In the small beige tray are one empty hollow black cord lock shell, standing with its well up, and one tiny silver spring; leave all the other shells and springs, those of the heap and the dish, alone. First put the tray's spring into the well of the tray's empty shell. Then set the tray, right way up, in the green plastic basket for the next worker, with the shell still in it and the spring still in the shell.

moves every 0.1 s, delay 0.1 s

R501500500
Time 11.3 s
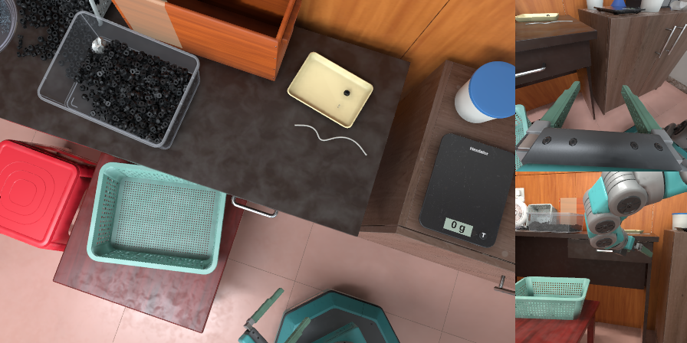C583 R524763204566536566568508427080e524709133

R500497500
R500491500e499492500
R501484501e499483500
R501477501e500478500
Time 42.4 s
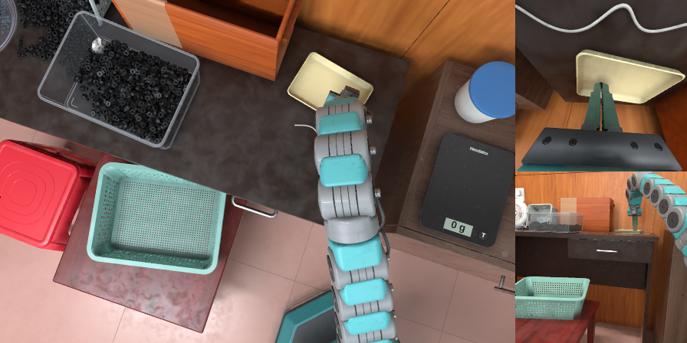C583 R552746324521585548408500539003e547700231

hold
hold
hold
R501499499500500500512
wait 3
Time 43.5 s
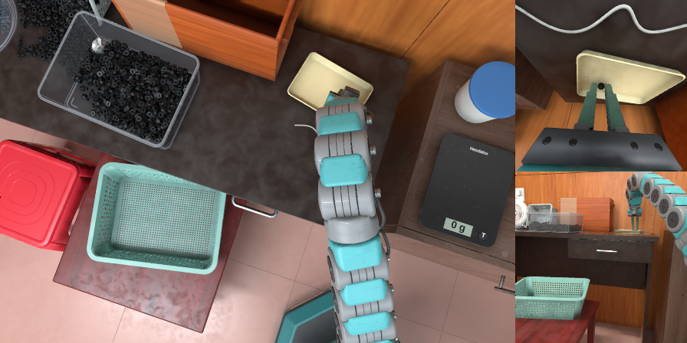C583 R553746324521585548408500539015e547700231

R500495499501499500500
R499494498501496499500
R497492497501492499500
R494490497502486498500
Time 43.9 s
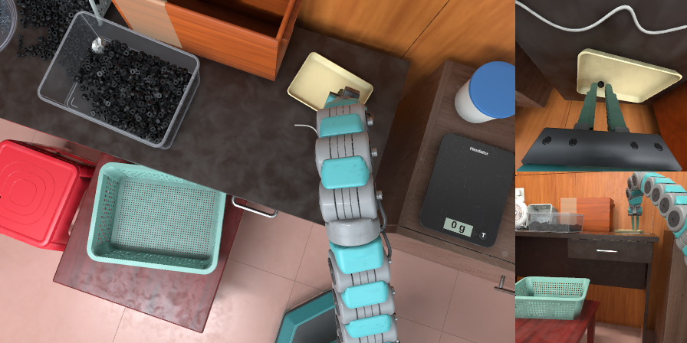C583 R551744324518584551405501531015e548698230

R492488496503481497500
R490490494503476497500
R487491494504472496500
R486493492505469496500
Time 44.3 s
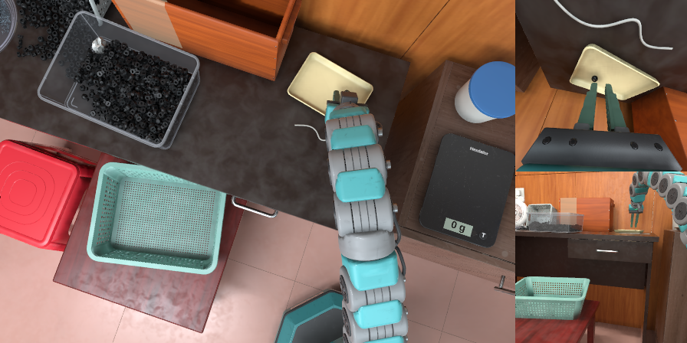C583 R547740322504581558400506499015e553691221

R486495492506468496500
R485496492507468497500
R485499492507468497500
R487500492507468498500
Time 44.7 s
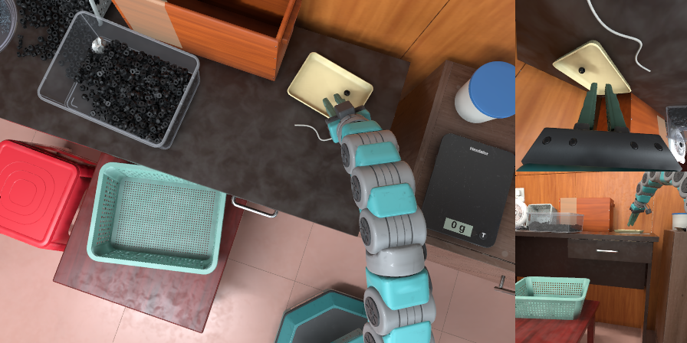C583 R541739319479576562412513454015e565689215

R487500491507469499500
R489501492506472499500
R491503494505476499500
R493503495505482499500
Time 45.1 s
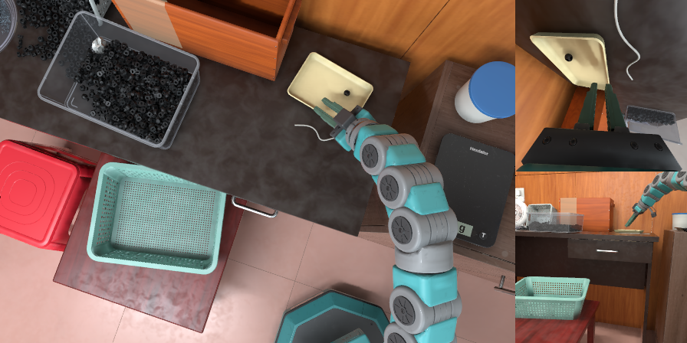C583 R536740315455571555438520424015e575694217

R495502496504487500500
R497502497502492500500
R499502499501496500500
R499500498500498500500
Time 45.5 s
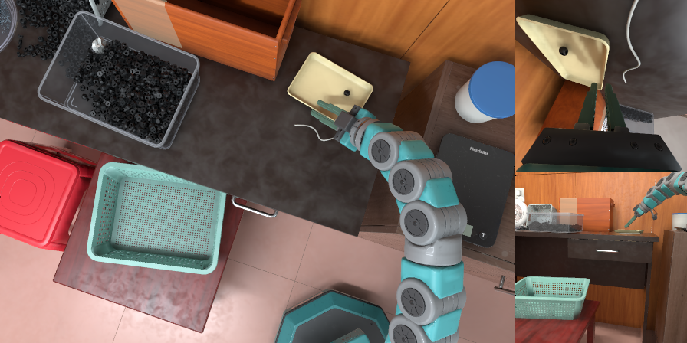C583 R534741315448569551449523417015e578697218

hold
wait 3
R500500500
R500502500
R500504500
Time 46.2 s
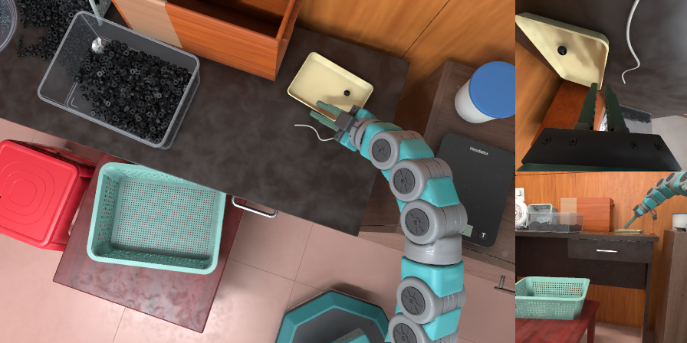C583 R534742315448569550450523417015e578697219

R500506500
R500507501
R501508501
R501507501
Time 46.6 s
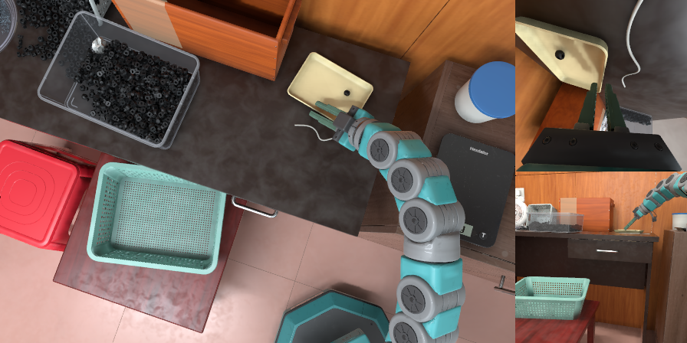C583 R534745315448569550450523417015e579698219

R501505500
R501503500
R501501500
hold
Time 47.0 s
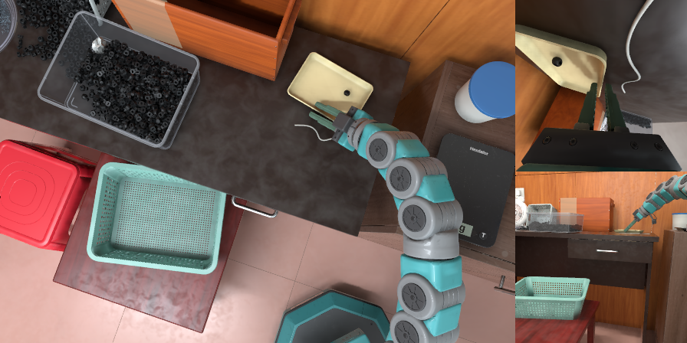C583 R534748316448569550450523417015e579699220

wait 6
R500498499500500500496
hold
hold
R500499499500500500497
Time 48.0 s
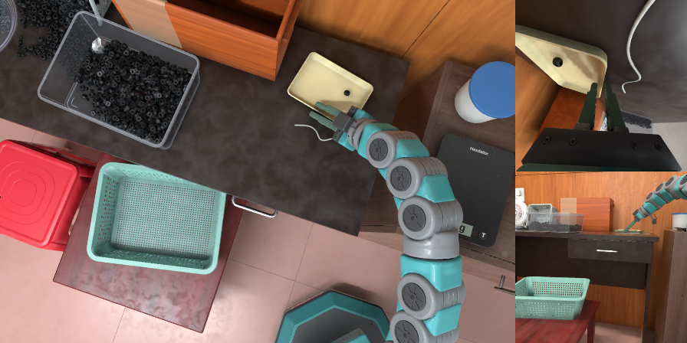C583 R534747316448569550450523417011e579699220

hold
R500499499500500500497
hold
hold
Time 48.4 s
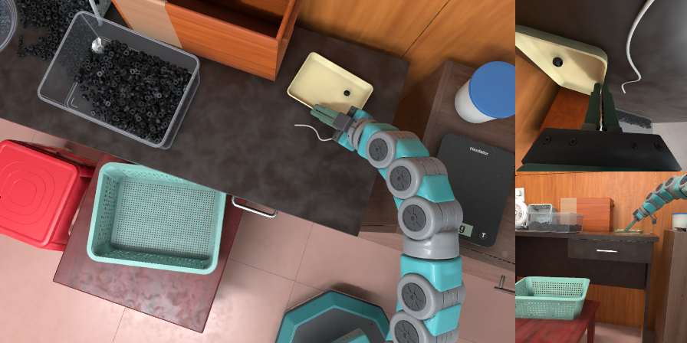C583 R534747315448569550450523417002e579699220

hold
R500498500
R500496499501500500505
R500494498
R499493495
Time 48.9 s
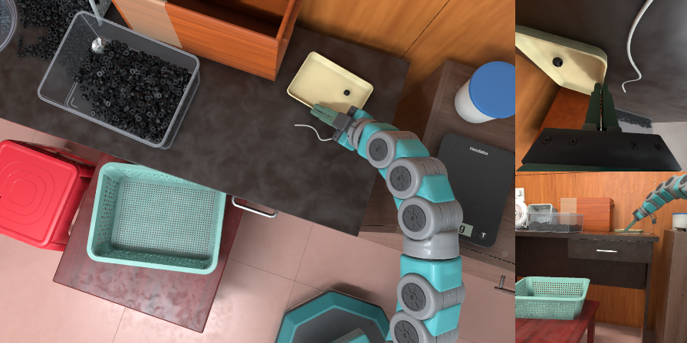C583 R534746315448569551450523417002e579698219

R497492492
R494490487500499500500
R492489481500498500500
R489490475500498500500
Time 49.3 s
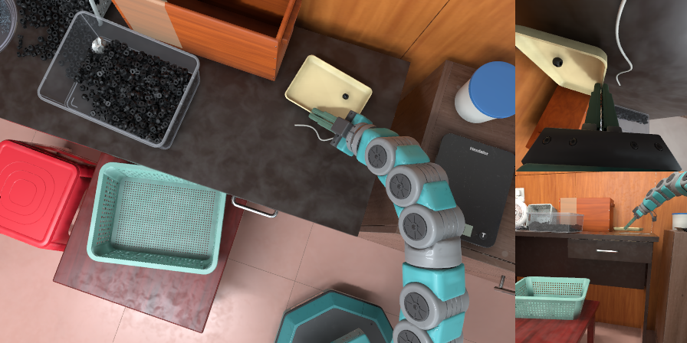C583 R532742310447569550450523416002e579695214

R485490469499497500500
R482490465499497500500
R478492462500497500500
R473493459500496500500
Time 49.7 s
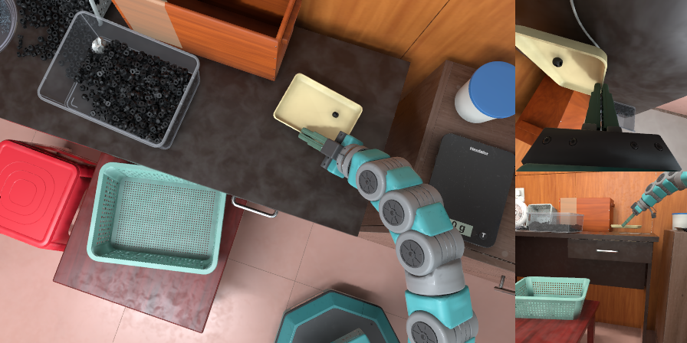C583 R524739296446569548453523415002e580689203

R470494457500496500500
R468496458499496500500
R466497459499496500500
R465498462500496500500
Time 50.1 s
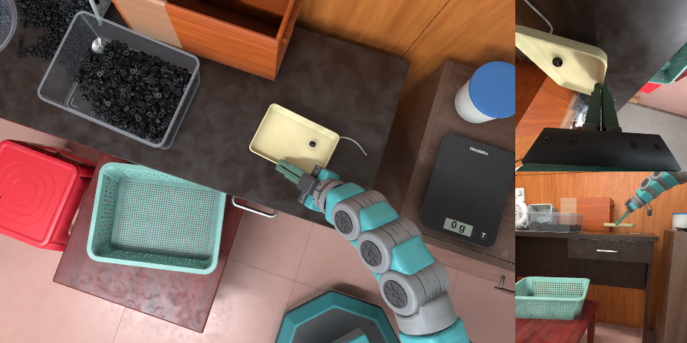C583 R510737278444569545458523412002e576684191

R463498461500496501500
R462497462500496501500
R462499463500496500500
R462499462499496500500e478493478
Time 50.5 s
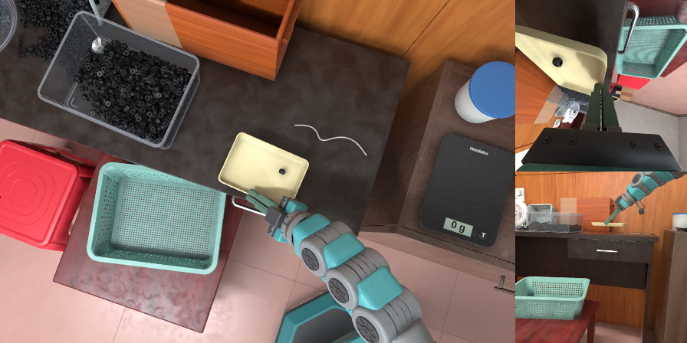C583 R493737261441569543462523410002e568681181

R463498462500496501500
R463498463500496501500
R463499463500496500500
R463502466500496500500
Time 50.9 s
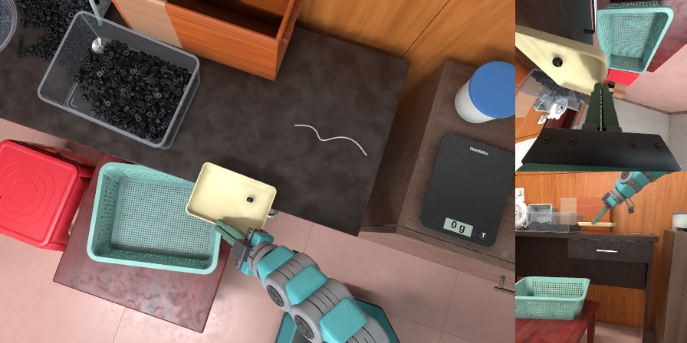C583 R477737245440569540467524409002e558678171

R463505470500496501500
R465510475500496501500
R467514479499497501500
R468519485500497500500
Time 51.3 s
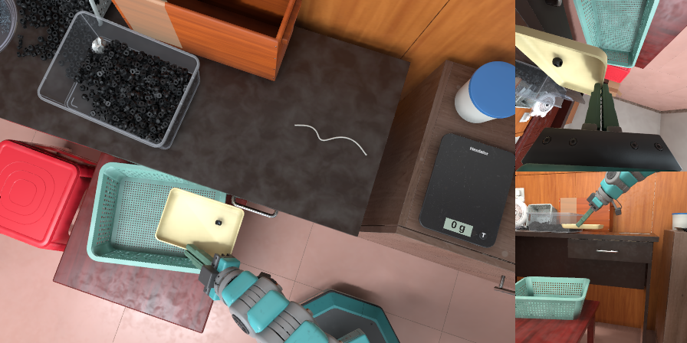C583 R461742234437569536472523407002e548679167

R468524491500497500500
R469530496500496501500
R471534501500496501500
R473538505500497501500
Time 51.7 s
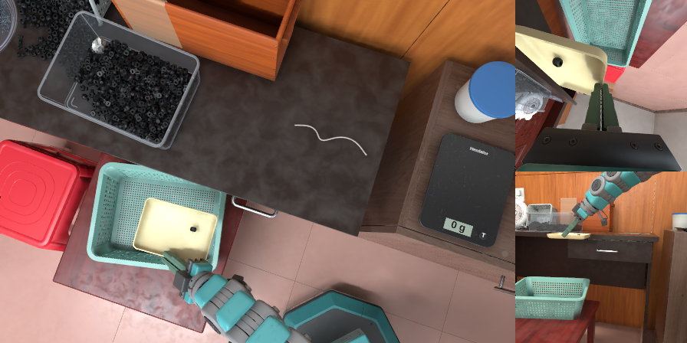C583 R447754232435569533477523405002e537685173

R473542508500497500500
R473542509501497500500
R473542510501497501500
R473541511501497501500
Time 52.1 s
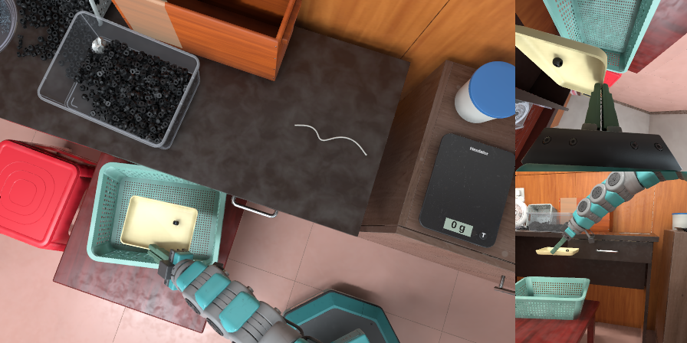C583 R434773235434569530481523404002e526695186

R474541513500497501500
R476538515500497501500
R479536515
R481531514501498500500
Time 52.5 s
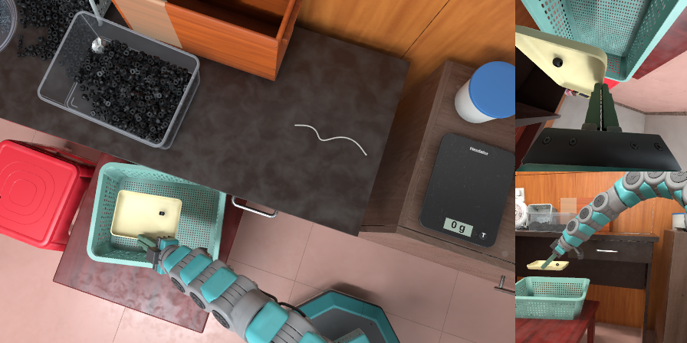C583 R423791241433569526485522404002e515707198

R484527514501498500500
R488521514501498501500
R492516512
R494512509
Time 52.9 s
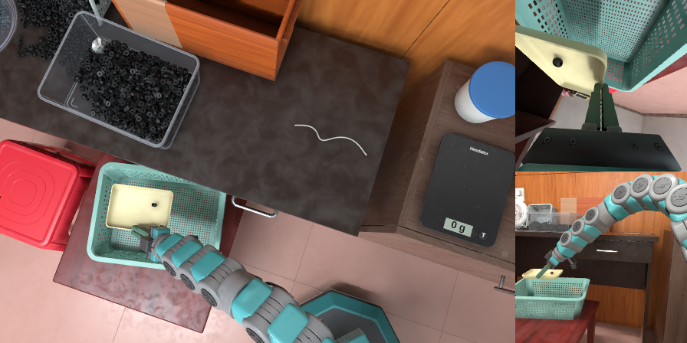C583 R417801247432569525488523403002e509717206

R496507507
R498502505
R500499502
hold
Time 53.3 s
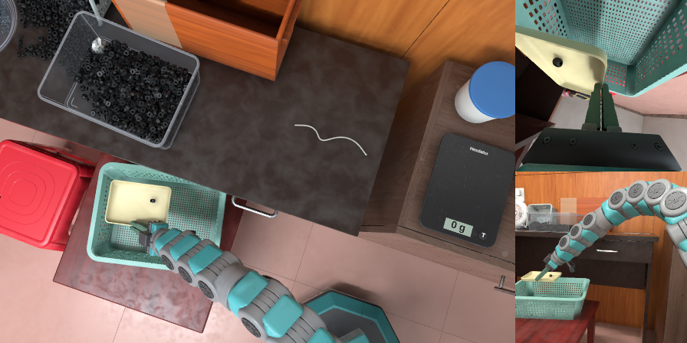C583 R415804249432569525488523403002e508720208

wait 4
R501498500
hold
hold
hold
R501501500
R501505500
R500510500
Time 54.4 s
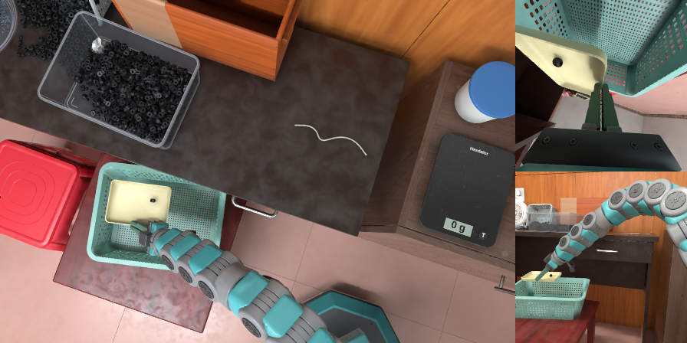C583 R416804249432569525488523403002e508720208

R500514500
R501520500
R501525500
R501530500
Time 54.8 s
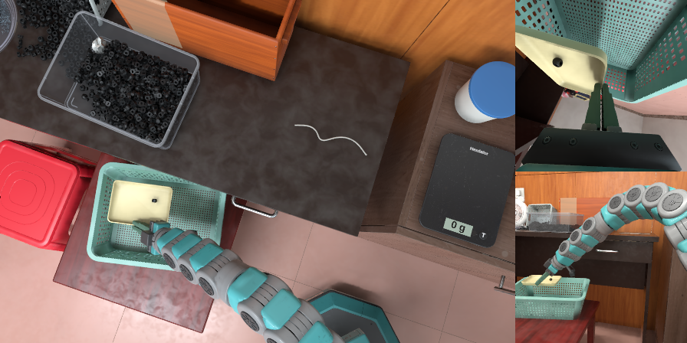C583 R415812249432569525488523403002e507727211

R501533500
R500533500
R500530499
R501526499
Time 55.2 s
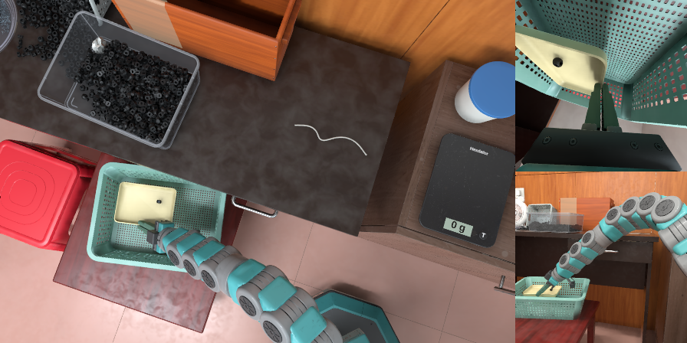C583 R415827249432569525488523403002e505739215

R501522500
R501517500
R501511500
R501505500
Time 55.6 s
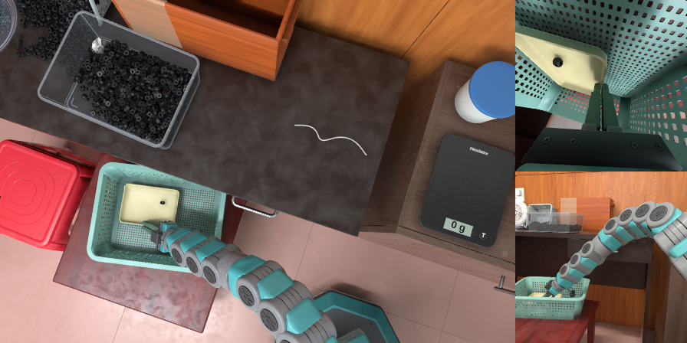C583 R415837249432569525488523403002e505746216

R501502500
R500500499
hold
R500499500
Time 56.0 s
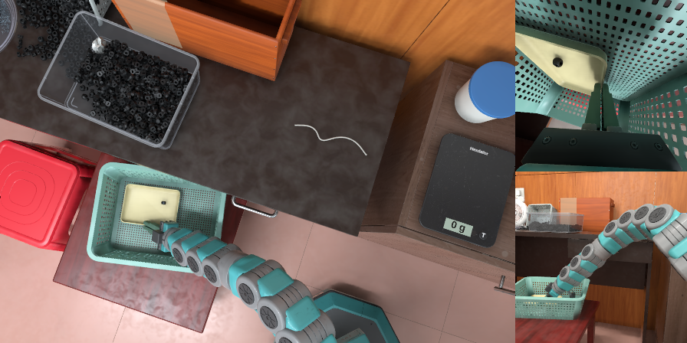C583 R415838249432569525488523403002e505747216

hold
hold
R501499499500499500516
hold
hold
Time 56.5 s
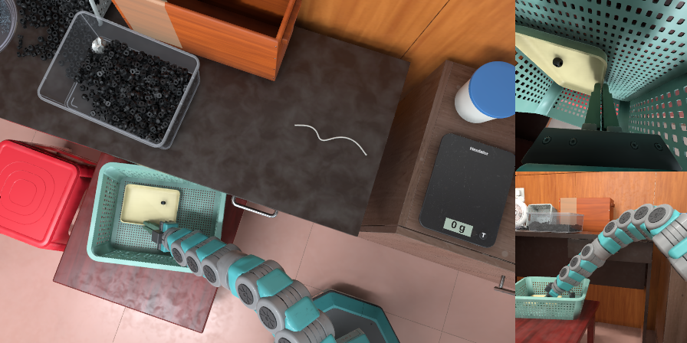C583 R415838249432569524489523403002e505747217

R500499500
hold
hold
R501498500
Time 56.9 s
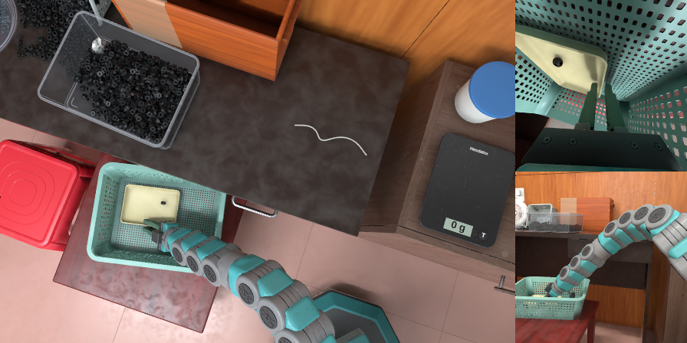C583 R415838249432569524489523403018e505747216

R501496499
R501493499
R500487499
R500481498
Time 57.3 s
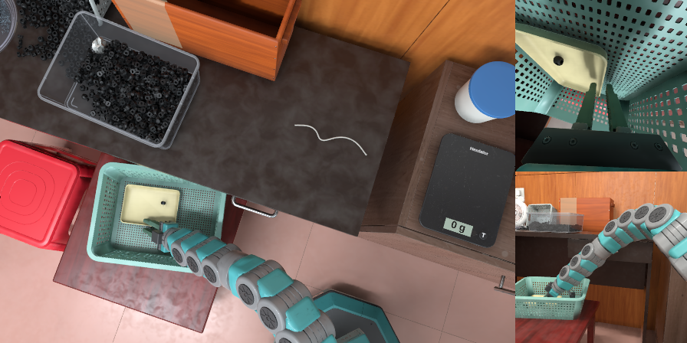C583 R415836249432569524489523403018e505744216

R501471498
R501463498
R502456498
R505452497
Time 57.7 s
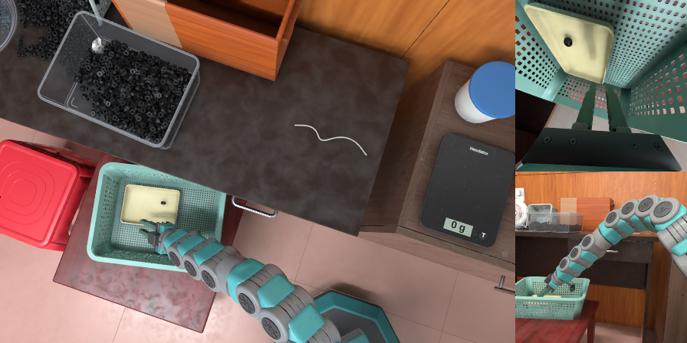C583 R415823248432569525489523403018e506731212

R508451495
R511455493
R512462494
R512470494
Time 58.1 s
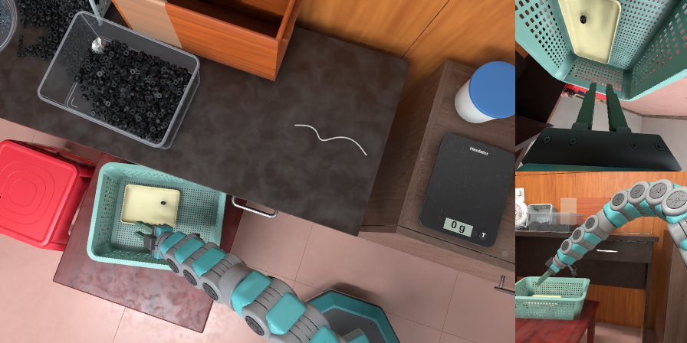C583 R419803246432569525488523403018e512716206

R509481494
R506487497
R503492499
hold
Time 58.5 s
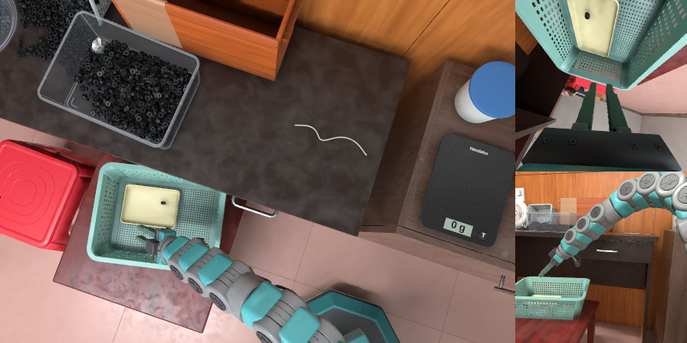C583 R422796244432569524489523403018e515712203

hold
hold
hold
hold
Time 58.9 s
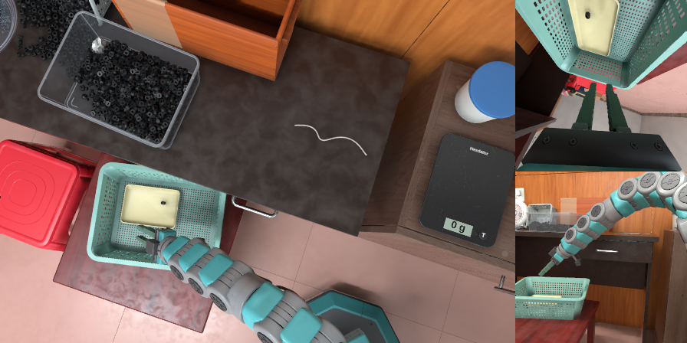C583 R422795244432569524489523403018e515712203

hold
hold
hold
hold
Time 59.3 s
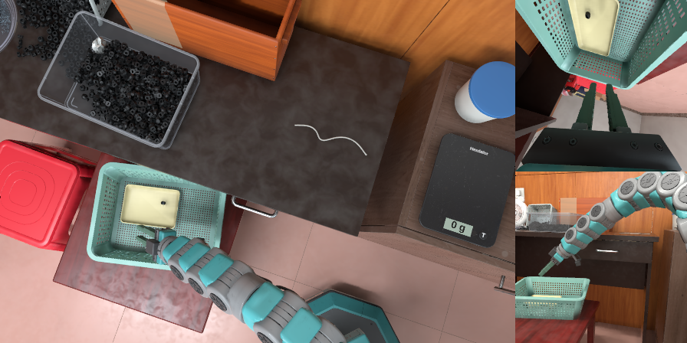C583 R422795244432569524489523403018e515712203

done
